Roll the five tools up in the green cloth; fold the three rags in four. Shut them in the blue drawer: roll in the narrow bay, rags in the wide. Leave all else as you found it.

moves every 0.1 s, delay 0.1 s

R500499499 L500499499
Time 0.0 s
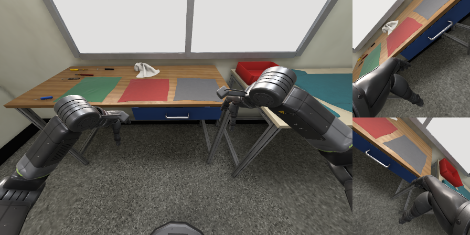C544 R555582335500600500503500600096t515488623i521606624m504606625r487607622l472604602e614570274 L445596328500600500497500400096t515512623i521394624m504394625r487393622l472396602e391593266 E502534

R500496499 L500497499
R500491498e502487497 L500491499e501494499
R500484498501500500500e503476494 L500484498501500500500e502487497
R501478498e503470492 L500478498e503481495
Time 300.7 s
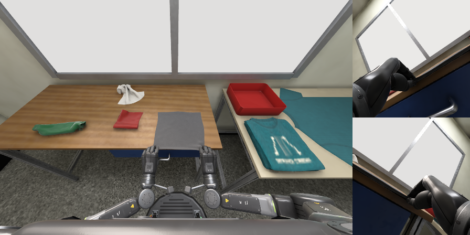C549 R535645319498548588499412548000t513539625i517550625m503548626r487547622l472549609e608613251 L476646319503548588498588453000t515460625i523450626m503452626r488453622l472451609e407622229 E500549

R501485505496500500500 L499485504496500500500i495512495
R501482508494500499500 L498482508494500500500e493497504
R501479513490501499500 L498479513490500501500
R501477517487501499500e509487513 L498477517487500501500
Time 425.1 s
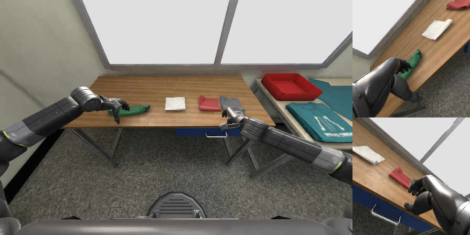C549 R570623350500593537500463593029t515525625i521569625m504568625r487569622l472571610e630578259 L430617354500600500479500402083t515502625i521404626m504405625r488404622l472403606e376572268 E500549

R498524487509500500500
R497529486511500500500
R497531485512500500500
R497532486512500500500
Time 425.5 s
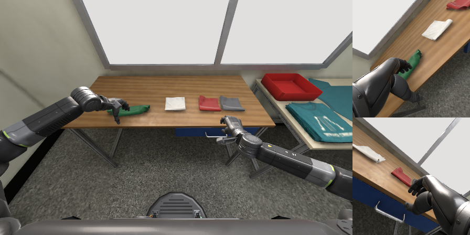C549 R569634346500587550500450587028t515525625i521569625m504568625r487569622l472571610e630584253 L430617354500600500479500402083t515502625i521404626m504405625r488404622l472403606e376572268 E500549

R497532489512500500500e491523487
R498532492512500500500e488523490
R498533497511500500500
R498533500510500500500
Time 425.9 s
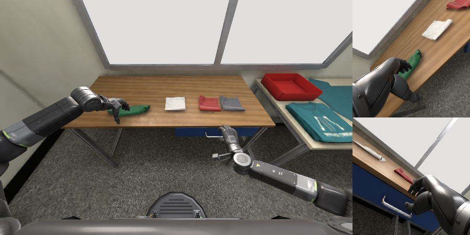C549 R567648342500577564500436577028t515525625i521569625m504568625r487569622l472571610e626594248 L430617354500600500479500402083t515502625i521404626m504405625r488404622l472403606e376572268 E500549

R498528502509500500500
R498523503507500500500
R499517503505500500500
R500511502504500500500
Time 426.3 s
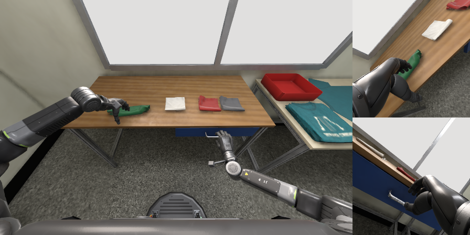C549 R567659343499569572500428569028t515525625i521569625m504568625r487569622l472571610e618604246 L430617354500600500479500402083t515502625i521404626m504405625r488404622l472403606e376572268 E500549

R500505501
R500502500
hold
hold
R500501502
